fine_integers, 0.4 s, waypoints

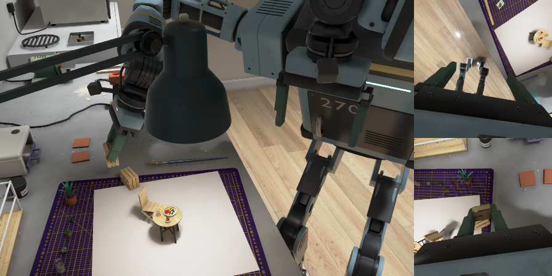R 473 -477 97, 39 -28 -88, -60 -80 -1, 33. L 431 -29 281, 0 0 -100, 0 -100 0, 110. Camera 955 86 593, -71 -44 -55, -52 85 -1
47300,-47731,9732,27638,-9170,7043,3285,43090,-2948,28101,31411,1,-4,11000

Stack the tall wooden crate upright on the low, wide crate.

46242,-44862,9532,28989,-5925,7314,3000,43119,-2972,28094,31417,-1,4,11000
